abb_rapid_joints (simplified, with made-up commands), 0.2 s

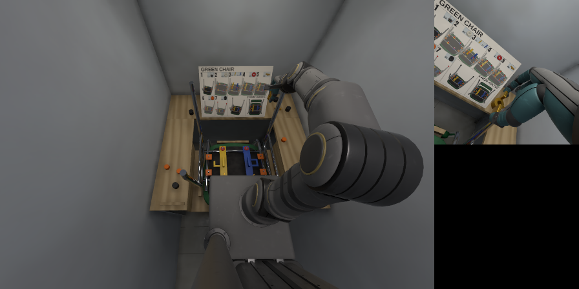R joints 12 -5 -3 120 18 26 -18, 479 -71 470, 9 7 -99, 98 -16 8, 28, tips 12 11 104, 13 65 105, 6 38 53. Torso joints 580. Base. Head 0 62. Camera 4 159 913, 47 0 -88, 0 -100 0
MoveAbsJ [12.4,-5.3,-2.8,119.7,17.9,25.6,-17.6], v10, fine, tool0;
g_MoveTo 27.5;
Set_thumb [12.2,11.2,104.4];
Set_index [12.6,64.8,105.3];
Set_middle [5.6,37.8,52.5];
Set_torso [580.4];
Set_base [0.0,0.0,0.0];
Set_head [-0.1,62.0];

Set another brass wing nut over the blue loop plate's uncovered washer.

MoveAbsJ [11.6,-2.2,0.1,129.2,14.2,12.2,-11.2], v300, fine, tool0;
g_MoveTo 12.0;
Set_thumb [13.2,23.3,103.2];
Set_index [14.4,53.6,104.2];
Set_middle [5.6,37.8,52.4];
Set_base [-0.1,0.0,0.0];
